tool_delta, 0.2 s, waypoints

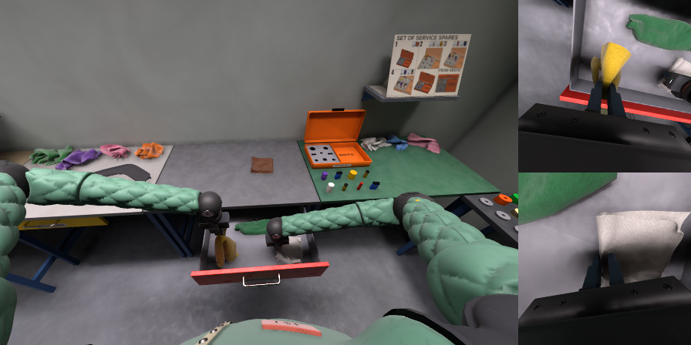R 101 925 379, 12 99 1, 99 -12 7, 14. L -174 707 353, 0 100 0, 100 0 7, 11. Base. Head -5 44. Camera 1580, 0 70 71, 100 0 0

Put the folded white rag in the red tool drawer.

R500493497503500500534 L500500500500500500496 B500500500 E499500
